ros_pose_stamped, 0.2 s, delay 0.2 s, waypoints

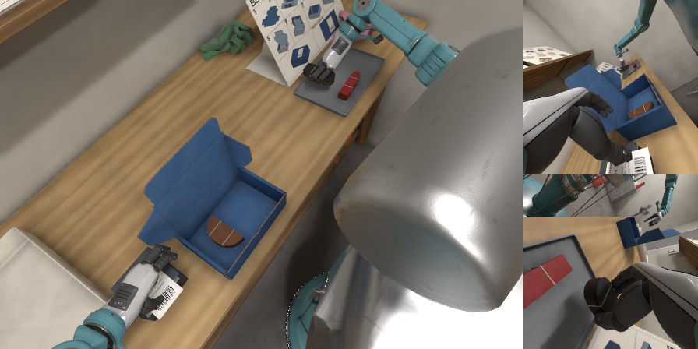R 482 -522 923, 45 1 -89, -4 100 -1, 41, tips 15 18 124, 21 74 125, 4 73 126. L 416 224 1007, 12 -32 -94, -31 88 -35, 73, tips 15 -3 124, 21 -91 125, 4 -91 125. Base. Camera 145 181 1628, 34 -36 -87, -81 -58 -8
right_pose: {position: {x: 0.4816, y: -0.5218, z: 0.9231}, orientation: {x: -0.022, y: 0.972, z: 0.001, w: 0.234}}
right_gripper: {position: 0.0411}
right_thumb: {thumb_x: 0.0153, thumb_y: 0.0178, thumb_z: 0.1243}
right_index: {index_x: 0.0208, index_y: 0.0745, index_z: 0.1252}
right_middle: {middle_x: 0.0038, middle_y: 0.0734, middle_z: 0.1255}
left_pose: {position: {x: 0.4164, y: 0.2238, z: 1.0072}, orientation: {x: -0.168, y: 0.970, z: -0.173, w: 0.033}}
left_gripper: {position: 0.0729}
left_thumb: {thumb_x: 0.0148, thumb_y: -0.0029, thumb_z: 0.1243}
left_index: {index_x: 0.0207, index_y: -0.0905, index_z: 0.1252}
left_middle: {middle_x: 0.0040, middle_y: -0.0911, middle_z: 0.1255}
base: {forward: 0.0000, left: 0.0000, turn_left: 0.000}

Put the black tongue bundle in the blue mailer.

right_pose: {position: {x: 0.4622, y: -0.4732, z: 0.9449}, orientation: {x: -0.018, y: 0.979, z: 0.002, w: 0.204}}
right_gripper: {position: 0.0269}
right_thumb: {thumb_x: 0.0174, thumb_y: 0.0493, thumb_z: 0.1152}
right_index: {index_x: 0.0202, index_y: 0.0540, index_z: 0.1202}
right_middle: {middle_x: 0.0043, middle_y: 0.0612, middle_z: 0.1221}
left_pose: {position: {x: 0.4157, y: 0.2243, z: 1.0073}, orientation: {x: -0.168, y: 0.970, z: -0.173, w: 0.033}}
left_gripper: {position: 0.0727}
left_thumb: {thumb_x: 0.0146, thumb_y: -0.0033, thumb_z: 0.1242}
left_index: {index_x: 0.0211, index_y: -0.0900, index_z: 0.1253}
left_middle: {middle_x: 0.0040, middle_y: -0.0912, middle_z: 0.1255}
base: {forward: -0.0006, left: 0.0001, turn_left: 0.000}
